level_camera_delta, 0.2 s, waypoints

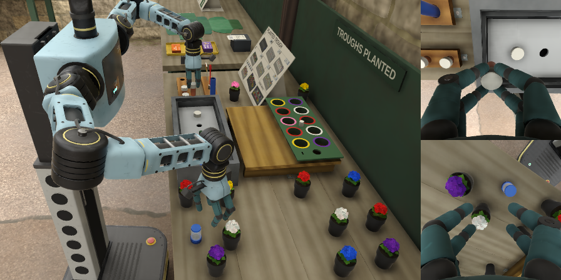R 22 710 657, 0 100 0, -61 0 80, 48, tips 19 -33 131, 19 32 131, -19 32 131, -19 -32 131. L -56 680 1341, 0 100 1, 13 1 -99, 6, tips 19 12 130, 19 -10 130, -19 -10 130, -19 11 131. Base. Camera 862, 1 59 81, 100 -2 0

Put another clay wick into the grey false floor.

R500500500500500500501t500500500i500501501m500501501r500499501 L516508427499500500494t500495498i500510495m500511495r500488495 B500500500
